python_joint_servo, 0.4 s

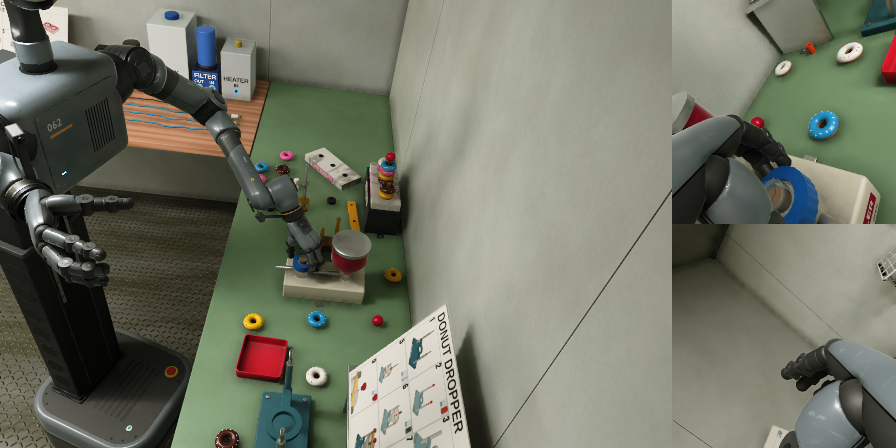R joints -15 69 49 144 -143 66 -42, 488 -322 663, 93 37 -3, 37 -93 1, 96, tips 17 -13 122, 29 106 123, 6 107 125, -18 107 121. L joints 13 52 -43 98 30 -40 30, 557 260 101, 0 1 -100, -95 30 0, 66, tips 17 -5 124, 27 -88 125, 6 -88 125, -13 -40 66. Torso joints 833. Base. Camera 912 -717 1171, -20 73 -66, 92 36 12
right.servo_j([-0.267, 1.208, 0.859, 2.510, -2.503, 1.145, -0.728])
right.gripper.move(0.096)
right.move_thumb(0.017, -0.013, 0.122)
right.move_index(0.029, 0.106, 0.123)
right.move_middle(0.006, 0.107, 0.125)
right.move_ring(-0.018, 0.107, 0.121)
left.servo_j([0.232, 0.908, -0.753, 1.703, 0.517, -0.696, 0.519])
left.gripper.move(0.066)
left.move_thumb(0.017, -0.005, 0.124)
left.move_index(0.027, -0.088, 0.125)
left.move_middle(0.006, -0.088, 0.125)
left.move_ring(-0.013, -0.040, 0.066)
torso.move(0.833)
base.move(0.000, 0.000, 0.000)

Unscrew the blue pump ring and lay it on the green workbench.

left.servo_j([0.534, 1.076, -0.990, 1.592, 1.452, -0.577, -0.508])
left.gripper.move(0.064)
left.move_thumb(0.017, -0.008, 0.124)
left.move_index(0.027, -0.085, 0.125)
left.move_middle(0.006, -0.086, 0.125)
